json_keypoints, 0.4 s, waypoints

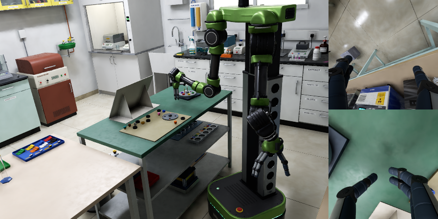R 223 -614 71, -1 -1 -100, 47 88 -1, 24, tips 0 -21 145, 12 20 147, -12 20 146. L 372 635 126, 25 28 -93, -95 23 -19, 126, tips 0 75 145, 12 -74 147, -12 -74 147. Base. Camera 1110 1389 848, -33 -87 -37, -92 39 -9
{"right": {"points": [223.4, -613.3, 191.0, 212.3, -633.6, 71.2, 232.8, -594.6, 70.8], "thumb": [0.0, -21.2, 145.3], "index": [11.5, 19.9, 146.6], "middle": [-11.5, 20.0, 146.4]}, "left": {"points": [341.7, 601.3, 237.5, 302.3, 651.6, 112.4, 441.6, 617.4, 140.1], "thumb": [0.0, 75.2, 145.4], "index": [11.5, -74.1, 146.5], "middle": [-11.5, -74.1, 146.5]}, "base": [0.0, 0.0, 0.000]}

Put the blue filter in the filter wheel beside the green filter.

{"right": {"points": [374.4, -531.5, 177.2, 365.1, -551.6, 57.3, 383.8, -512.6, 57.1], "thumb": [0.0, -20.6, 145.2], "index": [11.5, 20.1, 146.6], "middle": [-11.5, 20.1, 146.3]}, "left": {"points": [341.8, 601.2, 237.6, 302.5, 651.5, 112.4, 441.8, 617.2, 140.2]}}
